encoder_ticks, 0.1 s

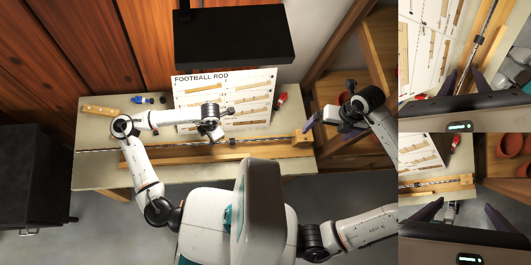R joints 149 43 -123 92 -49 101 -139, 414 -258 303, 0 0 -100, 0 -100 0, 128. L joints 91 40 -77 116 -83 101 32, 387 141 108, 0 -1 -100, -71 -71 0, 47. Torso joints 209. Base. Camera 9 108 1216, 33 6 -94, 19 -98 0
3742,2532,653,3096,1485,3193,467,128,3089,2501,1166,3366,1102,3197,2409,47,209,0,0,2048

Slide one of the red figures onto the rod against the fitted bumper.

3742,2532,653,3096,1485,3193,467,128,3085,2619,1176,3411,1113,3208,2510,47,209,0,0,2048
